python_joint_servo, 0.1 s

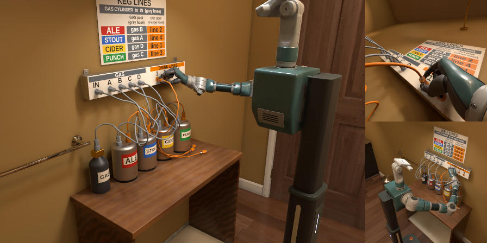R joints 66 32 -66 75 14 30 42, 692 43 450, 58 77 -25, -9 37 93, 4, tips 16 34 124, 19 61 125, 7 46 62, -10 43 55, -22 42 50. Torso joints 785. Base. Camera -443 1031 727, 67 -67 -32, -71 -71 1
arm.servo_j([1.151, 0.567, -1.159, 1.316, 0.239, 0.531, 0.734])
arm.gripper.move(0.004)
arm.move_thumb(0.016, 0.034, 0.124)
arm.move_index(0.019, 0.061, 0.125)
arm.move_middle(0.007, 0.046, 0.062)
arm.move_ring(-0.010, 0.043, 0.055)
arm.move_little(-0.022, 0.042, 0.050)
torso.move(0.785)
base.move(0.000, 0.000, 0.000)

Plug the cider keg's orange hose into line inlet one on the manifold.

arm.servo_j([1.154, 0.562, -1.160, 1.308, 0.238, 0.531, 0.734])
arm.gripper.move(0.000)
arm.move_thumb(0.022, 0.072, 0.103)
arm.move_index(0.024, 0.025, 0.104)
arm.move_little(-0.021, 0.041, 0.051)
